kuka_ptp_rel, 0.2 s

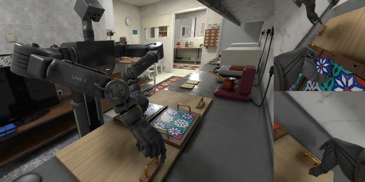R joints 98 42 -117 75 75 -40 45, 671 -275 984, 0 0 -100, 100 0 0, 43, tips 13 1 104, 13 77 105, 5 37 62, -9 34 56, -18 33 50. L joints 91 13 -109 106 45 -64 87, 478 -77 958, 1 -1 -100, -92 38 -1, 35, tips 13 -7 104, 13 -71 105, 5 -37 58, -8 -35 51, -18 -33 47. Torso joints 769. Base. Camera 844 -537 1294, -59 73 -34, 79 61 -5

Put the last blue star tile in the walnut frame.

R: PTP_REL {A1 -0.01, A2 -0.17, A3 0.02, A4 -0.04, A5 -0.05, A6 -0.06, A7 0.15}
R: GRIP(43.2)
L: PTP_REL {A1 0.01, A2 0.23, A3 -0.03, A4 0.05, A5 -0.02, A6 0.12, A7 -0.13}
L: GRIP(20.1)
